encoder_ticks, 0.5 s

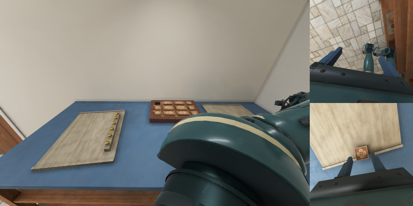R joints 56 147 -121 75 -35 48 -37, -189 -708 73, 6 -18 -98, -89 -46 2, 53. L joints 89 77 -74 137 100 -100 61, 300 280 148, 1 1 -100, 0 -100 -1, 110. Torso joints 299. Base. Head -57 30. Camera 78 -76 472, 47 -73 -50, -84 -54 0
2682,3717,673,2897,1655,2593,1624,53,3062,2924,1205,3608,3190,905,2742,110,299,0,0,2048,1397,2388

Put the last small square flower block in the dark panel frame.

2732,3697,646,2869,1655,2580,1612,53,3062,2924,1205,3608,3190,906,2742,110,299,0,0,2048,1399,2387
